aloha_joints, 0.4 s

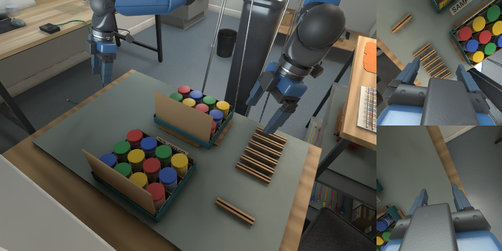R joints 15 4 96 0 -82 0, 511 -332 114, 29 -7 -95, -26 -97 -1, 63. L joints 5 -1 112 11 -102 -47, 458 206 174, 18 -18 -97, -71 -70 0, 94. Torso joints 808. Base. Camera 899 249 546, -59 -34 -73, -53 85 4
[0.089, -0.017, 1.961, 0.197, -1.777, -0.824, 1.00, 0.268, 0.064, 1.669, 0.009, -1.431, -0.002, 0.67, 0.808, 0.000, 0.000, 0.000]

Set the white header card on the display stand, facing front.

done
